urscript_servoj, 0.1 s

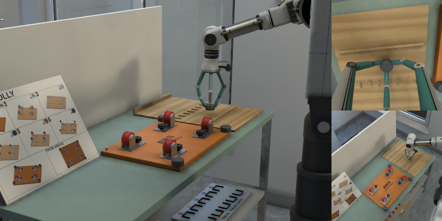R joints 46 83 -66 90 85 -70 -33, 428 -650 50, 0 0 -100, 77 64 0, 34, tips 0 -24 198, 20 12 199, -21 12 199. Torso joints 470. Base. Camera 74 1470 636, 24 -93 -27, -97 -25 0
servoj([0.8067, 1.4545, -1.1503, 1.5667, 1.4767, -1.2279, -0.5830])
rq_move(205)
set_thumb([0.000, -0.024, 0.198])
set_index([0.020, 0.012, 0.199])
set_middle([-0.021, 0.012, 0.199])
set_torso([0.470])
set_base([0.000, 0.000, 0.0000])

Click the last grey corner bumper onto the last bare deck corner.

servoj([0.8558, 1.4316, -1.1127, 1.6677, 1.4435, -1.3287, -0.4817])
rq_move(226)
set_thumb([0.000, -0.011, 0.195])
set_index([0.003, 0.002, 0.193])
set_middle([-0.003, 0.002, 0.193])
